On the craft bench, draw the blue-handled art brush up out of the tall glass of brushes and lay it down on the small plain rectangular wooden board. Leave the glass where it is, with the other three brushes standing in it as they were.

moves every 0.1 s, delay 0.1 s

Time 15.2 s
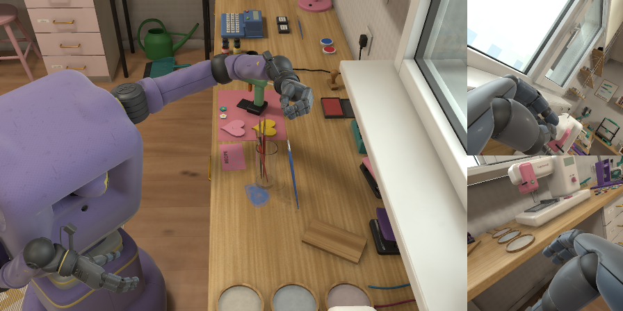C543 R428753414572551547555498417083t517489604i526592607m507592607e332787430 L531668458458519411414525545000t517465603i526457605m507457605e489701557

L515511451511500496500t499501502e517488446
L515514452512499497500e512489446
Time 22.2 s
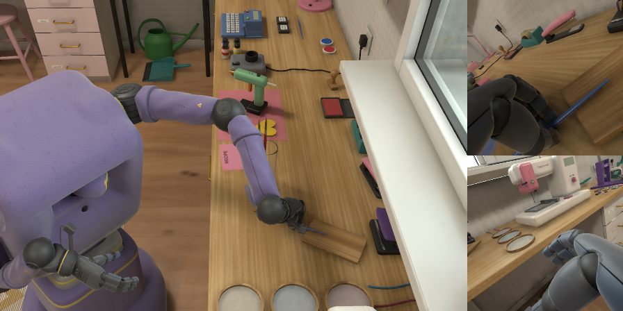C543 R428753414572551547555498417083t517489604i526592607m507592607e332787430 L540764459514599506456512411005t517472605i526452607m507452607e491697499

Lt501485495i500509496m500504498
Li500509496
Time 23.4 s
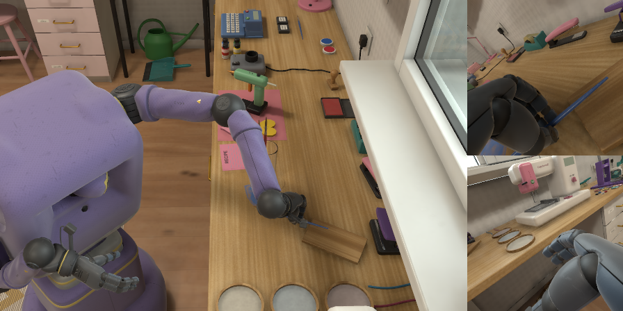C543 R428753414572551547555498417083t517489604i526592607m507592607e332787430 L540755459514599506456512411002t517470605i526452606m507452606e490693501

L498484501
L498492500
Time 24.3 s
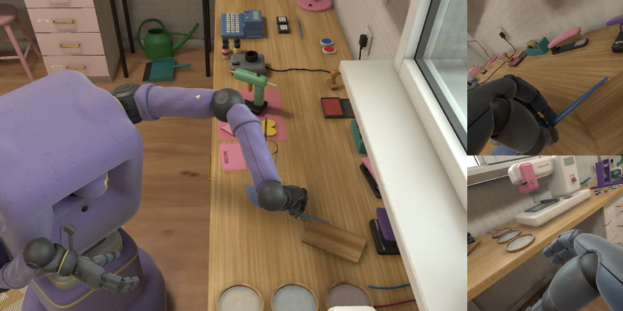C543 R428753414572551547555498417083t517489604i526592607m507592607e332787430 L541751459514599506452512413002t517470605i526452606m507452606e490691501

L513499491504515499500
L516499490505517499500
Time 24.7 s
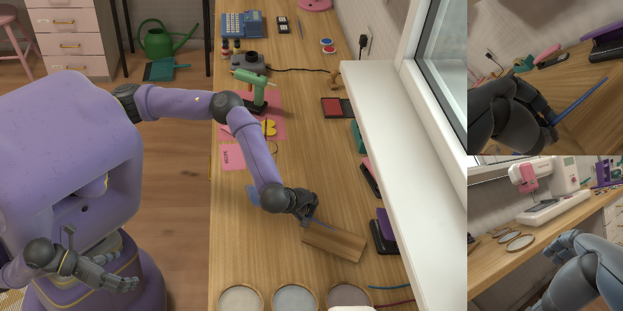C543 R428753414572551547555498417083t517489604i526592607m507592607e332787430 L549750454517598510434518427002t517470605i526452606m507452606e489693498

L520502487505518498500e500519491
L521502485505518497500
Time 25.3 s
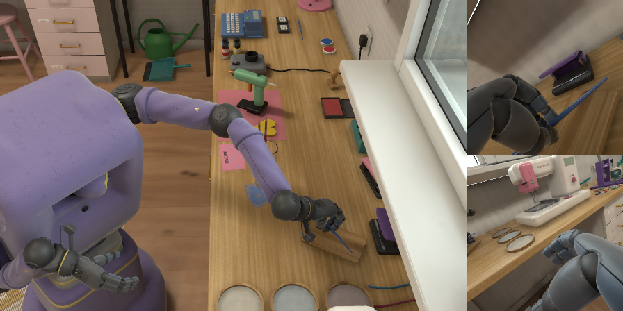C543 R428753414572551547555498417083t517489604i526592607m507592607e332787430 L564751445526596513413529460002t517470605i526452606m507452606e488700492

L509501493502508498500
L502500497
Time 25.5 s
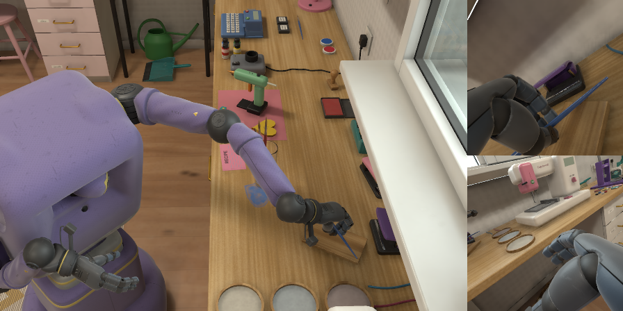C543 R428753414572551547555498417083t517489604i526592607m507592607e332787430 L567751442528595513411531467002t517470605i526452606m507452606e487702490

L498499500
L497499501500500499500
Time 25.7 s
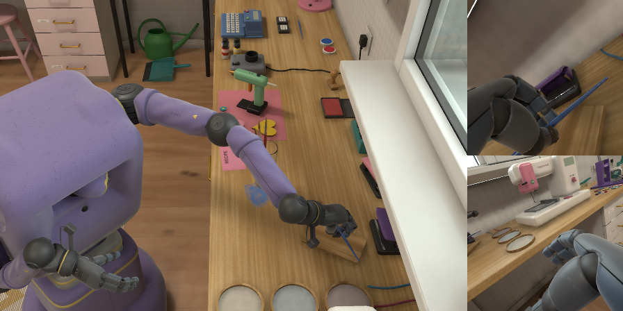C543 R428753414572551547555498417083t517489604i526592607m507592607e332787430 L568751441529595513410531470002t517470605i526452606m507452606e487702489

hold
L496502502500500500500
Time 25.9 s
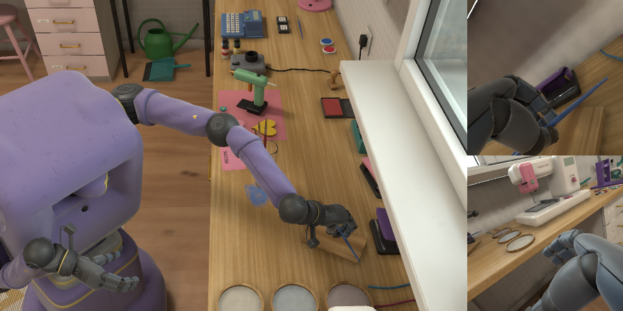C543 R428753414572551547555498417083t517489604i526592607m507592607e332787430 L569751441530595513410532470002t517470605i526452606m507452606e487702489

L496509503500500502500
L497515503499500504500
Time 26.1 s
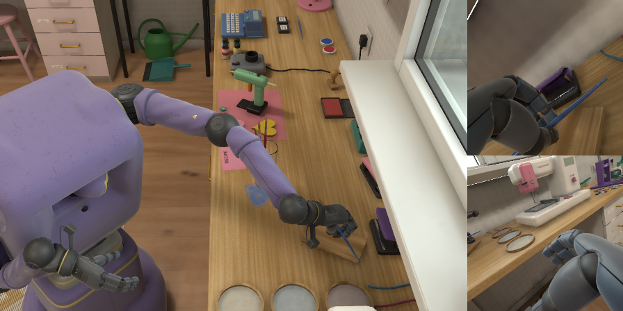C543 R428753414572551547555498417083t517489604i526592607m507592607e332787430 L568752441529595513410532470002t517470605i526452606m507452606e487703489

L497517502499500504500
L496515502499500504500
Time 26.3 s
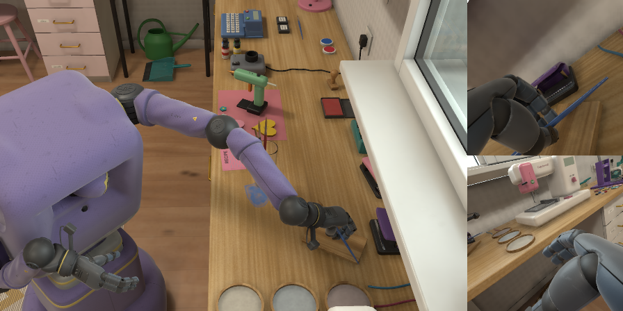C543 R428753414572551547555498417083t517489604i526592607m507592607e332787430 L569756442526596512409528470002t517470605i526452606m507452606e486706488

L496512503
L496509503499500502500t501490497i500507497m500503499
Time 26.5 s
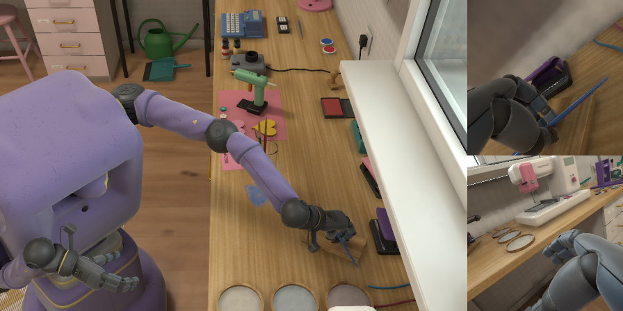C543 R428753414572551547555498417083t517489604i526592607m507592607e332787430 L568759442523597512408526469002t517470605i526452606m507452606e486708487

L496505502t500497499i500502499m500501499
L495503502t500501500i500499500m500499500
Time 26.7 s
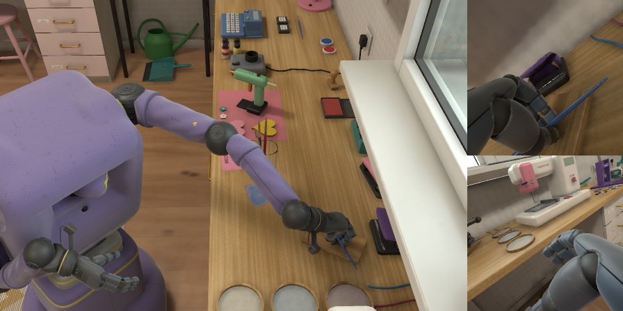C543 R428753414572551547555498417083t517489604i526592607m507592607e332787430 L569760442522597511408524469002t517470605i526452606m507452606e486709487

R499501500 Lt500504500i500497500m500497500
Lt500506501i500496500m500496500
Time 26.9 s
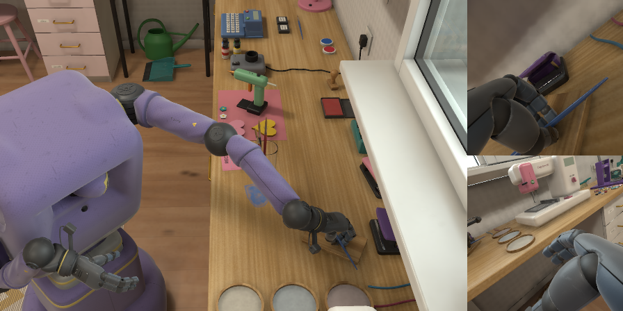C543 R428753414572551547555498417083t517489604i526592607m507592607e332787430 L569761442522597511408524469004t517469605i526450607m507450607e486709487

Lt500509501i500493500m500493500
Lt500510502
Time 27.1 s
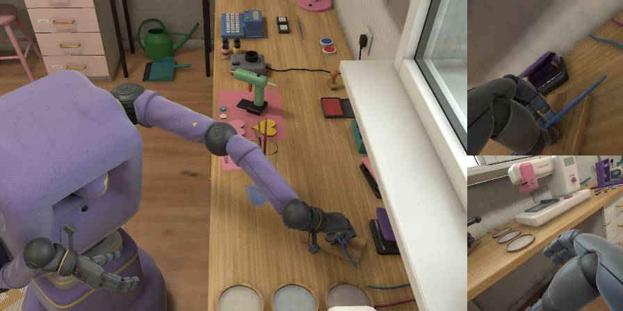C543 R428753414572551547555498417083t517489604i526592607m507592607e332787430 L569761442522597511408524469006t517470604i526448607m507448607e486709487

Lt500512502i500497500m500496500
Lt501512502m500499500
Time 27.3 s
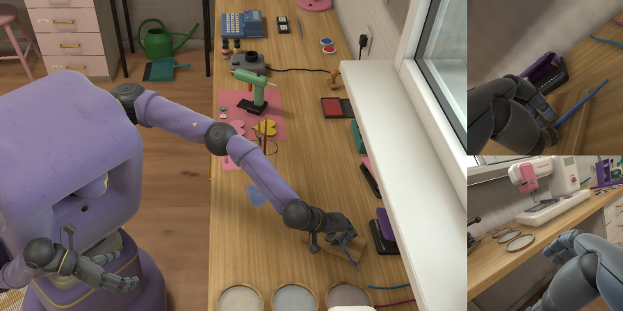C543 R428753414572551547555498417083t517489604i526592607m507592607e332787430 L569761442522597511408524469012t517471604i526444607m507444607e486709487

L495503502t501513502
Lt501513502
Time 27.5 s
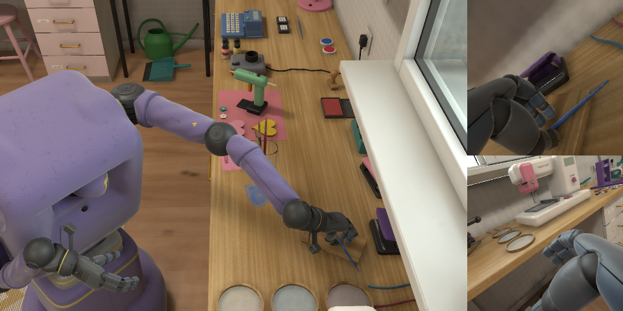C543 R428753414572551547555498417083t517489604i526592607m507592607e332787430 L569760442522597511408524469015t517474605i526443607m507443607e486709487

hold
Lt500511501
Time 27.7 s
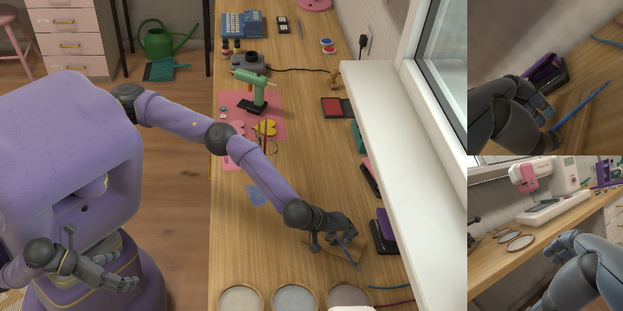C543 R428753414572551547555498417083t517489604i526592607m507592607e332787430 L569760442522597511408524469017t517476605i526443607m507443607e486709487

Lt500511501
L494502501
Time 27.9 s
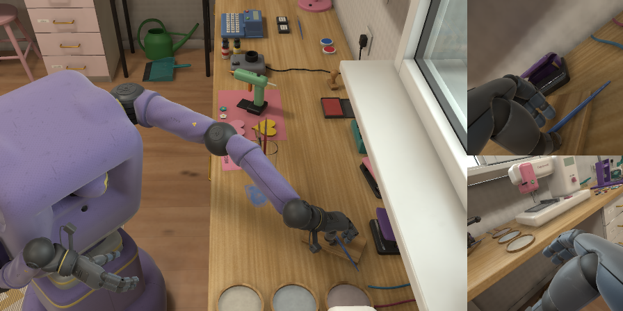C543 R428753414572551547555498417083t517489604i526592607m507592607e332787430 L569760442522597511408524469019t517478605i526443607m507443607e486709487

L492493501t501510501
L489481500t501519500i500490500m500490500
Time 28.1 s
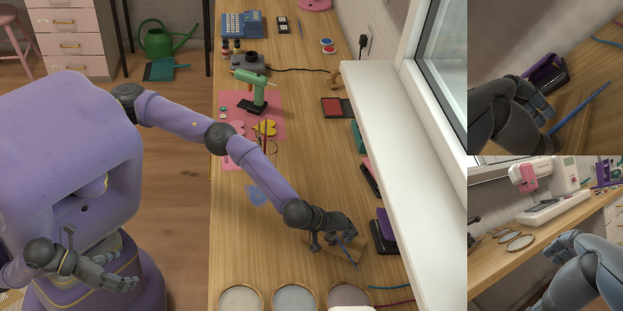C543 R428753414572551547555498417083t517489604i526592607m507592607e332787430 L569760442522597511408524469021t517480605i526443607m507443607e486707487

L485465500t501513500i500489500m500489500
L481457499t500502500
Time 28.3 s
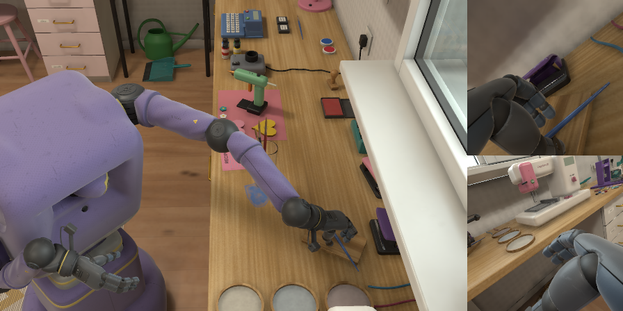C543 R428753414572551547555498417083t517489604i526592607m507592607e332787430 L567755441522597511408524469036t517491606i526439607m507439607e487702490

L481456500t499505500i500485500m500485500
L482461500
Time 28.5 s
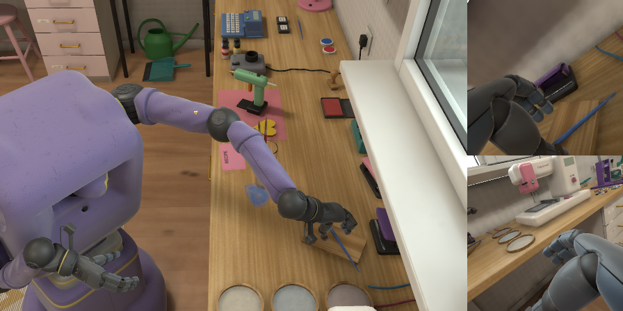C543 R428753414572551547555498417083t517489604i526592607m507592607e332787430 L563745441522597511408524469045t517493606i526433607m507433607e488695493

L485471501
L489482501
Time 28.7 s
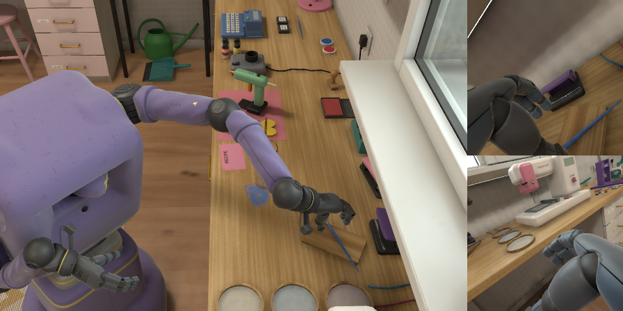C543 R428753414572551547555498417083t517489604i526592607m507592607e332787430 L560737441522597511408524469057t517497606i526424607m507424607e488690495

L493492501
L496497501
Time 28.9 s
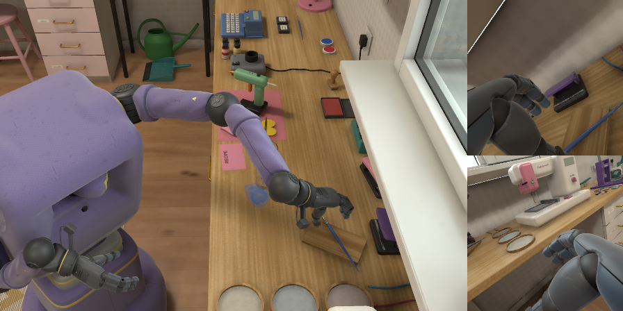C543 R428753414572551547555498417083t517489604i526592607m507592607e332787430 L558734441522597511408524469060t516498606i526422607m507422607e488689496

hold
hold
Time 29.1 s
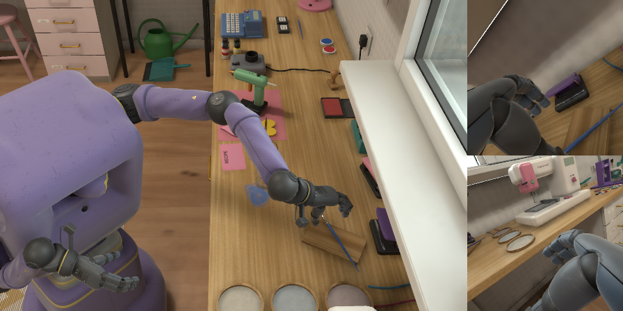C543 R428753414572551547555498417083t517489604i526592607m507592607e332787430 L558734441522597511408524469061t516498606i526422607m507422607e488689496

Lt500499500
hold
